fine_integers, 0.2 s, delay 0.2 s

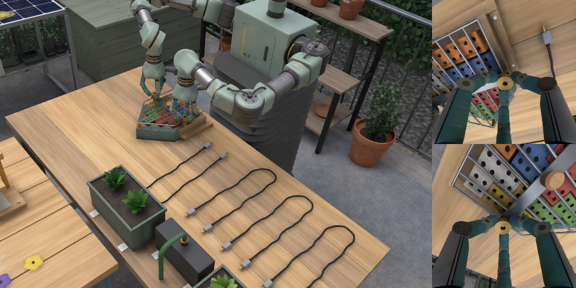R 428 -220 94, 1 0 -100, 98 18 1, 24, tips 0 -21 148, 16 9 147, -17 10 147. L 426 -34 95, 0 0 -100, -14 99 0, 25, tips 0 22 147, 17 -9 147, -17 -11 148. Base. Camera 1223 887 1053, -55 -51 -67, -73 68 8
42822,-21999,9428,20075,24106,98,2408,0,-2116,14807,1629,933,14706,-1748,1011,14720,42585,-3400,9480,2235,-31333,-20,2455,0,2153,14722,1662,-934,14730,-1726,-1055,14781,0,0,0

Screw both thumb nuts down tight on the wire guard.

42954,-22183,9382,26134,17405,87,548,0,706,13146,-1308,-689,12540,1237,-733,12591,42553,-3384,9434,-6336,-30741,-43,574,0,-67,13596,-770,460,13136,888,525,13047,2,-5,2
